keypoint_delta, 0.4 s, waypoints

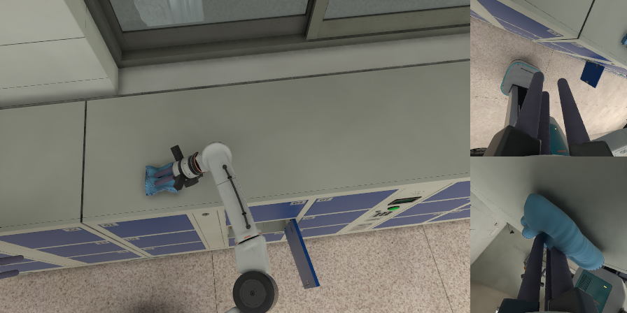R -254 1127 373, -81 58 -10, 57 82 8, 15. L -601 1011 95, 26 94 23, 70 -34 62, 30. Camera 2153, 0 93 37, 100 0 0

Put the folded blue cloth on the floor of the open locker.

R499473501510516501504503500 L501500502501500499501500499
